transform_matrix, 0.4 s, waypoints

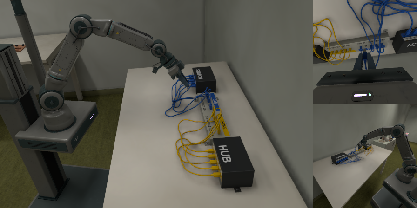R 699 184 173, 56 5 -83, -10 99 -1, 13. Base. Camera 851 -987 816, -22 81 -54, 97 21 -8
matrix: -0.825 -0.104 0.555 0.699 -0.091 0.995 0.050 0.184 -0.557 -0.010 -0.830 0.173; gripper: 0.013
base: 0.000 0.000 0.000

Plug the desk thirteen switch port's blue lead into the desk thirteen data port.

matrix: -0.725 -0.250 0.642 0.772 -0.191 0.968 0.161 0.188 -0.662 -0.006 -0.750 0.116; gripper: 0.000
